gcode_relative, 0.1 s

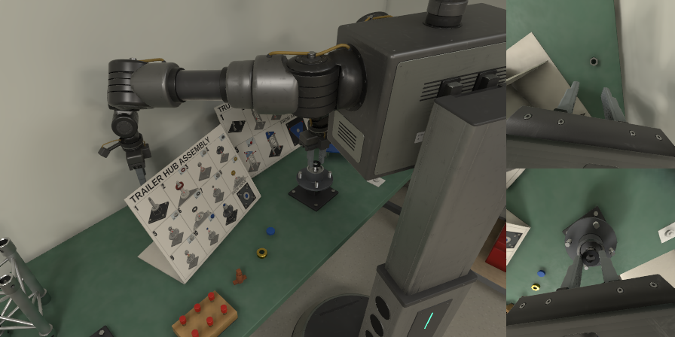R 342 82 151, 0 0 -100, 10 -99 0, 31. L 466 641 159, 0 0 -100, 100 -3 0, 42. Base. Camera -504 556 885, 75 -22 -62, -32 -95 -4

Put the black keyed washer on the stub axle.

T1 G91 G1 X0.0 Y0.0 Z0.0 A0.0 B0.0 C0.0 S21.4
T2 G91 G1 X1.2 Y4.9 Z-21.9 A-0.1 B0.1 C3.3 S42.1
